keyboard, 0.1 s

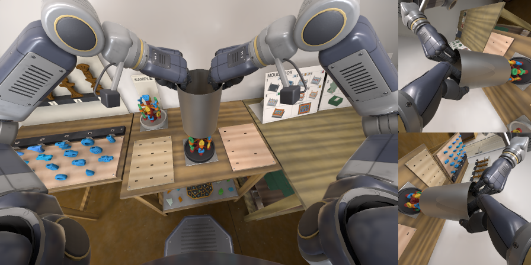R 67 226 352, 1 82 58, -100 2 -1, 0, tips 15 40 124, 22 53 125, 6 53 125, -10 43 56, -22 42 51. L -64 230 352, 2 82 57, -100 3 0, 0, tips 13 -41 124, 22 -52 125, 3 -54 126, -10 -43 56, -22 -42 51. Base. Head -3 52. Camera 595, 0 79 62, 100 0 0

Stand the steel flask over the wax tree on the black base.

R> f12 L> f13
